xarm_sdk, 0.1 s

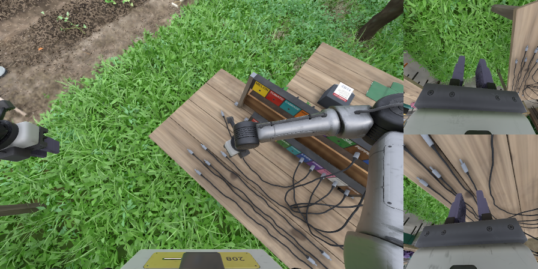R 377 -138 148, 1 -1 -100, 45 -89 1, 25. L 330 451 333, 0 0 -100, 34 -94 0, 25. Base. Head 0 69. Camera 216 0 741, 36 0 -93, 0 -100 0
right.set_servo_cartesian([376.5, -137.8, 148.1, 179.3, -0.1, 26.9])
right.set_gripper_position(228)
left.set_servo_cartesian([330.1, 450.7, 333.0, 180.0, 0.1, 20.0])
left.set_gripper_position(227)
base.move(0.0, 0.0, 0.0)
head.move(0.0, 68.8)

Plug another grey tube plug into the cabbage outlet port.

right.set_servo_cartesian([379.4, -124.0, 97.1, 179.4, -0.2, 36.7])
left.set_servo_cartesian([329.7, 450.4, 333.3, 179.9, 0.1, 20.0])
head.move(0.0, 68.7)
